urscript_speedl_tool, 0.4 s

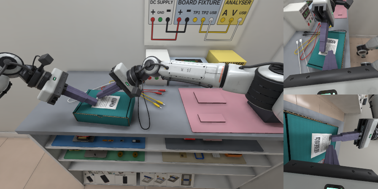R -174 356 405, -83 55 9, -55 -83 7, 0. L -194 358 365, 69 70 16, 23 0 -97, 0. Base. Camera 1281, 0 66 75, 100 0 0

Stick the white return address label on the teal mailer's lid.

speedl(in_tool([0.016, -0.028, -0.014, 0.00, 0.00, 0.00]), a=5) # right
rq_move(255) # right
speedl(in_tool([0.000, 0.000, 0.000, 0.00, 0.00, 0.00]), a=5) # left
rq_move(255) # left
set_base([0.000, 0.000, 0.000])
